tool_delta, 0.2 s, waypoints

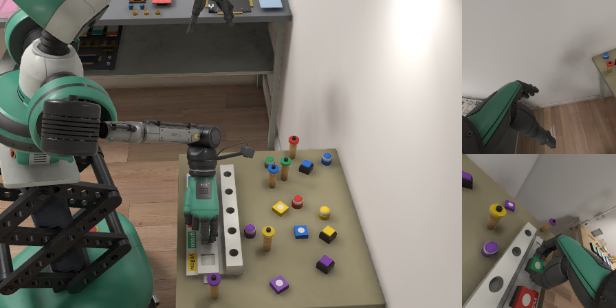R -47 919 745, -7 100 -2, 7 -2 -100, 25, tips 15 26 124, 24 66 125, 7 66 125, -10 43 56, -22 42 51. L -51 672 1258, 0 100 0, -91 0 -42, 96, tips 15 12 123, 21 -106 124, 4 -106 125, -13 -107 122, -28 -104 102. Base. Camera 960, 1 67 74, 100 -1 0

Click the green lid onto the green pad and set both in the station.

R500500502500500500485t502521494i498490497m499488496r500500500l501499501 L500500500 B500500500
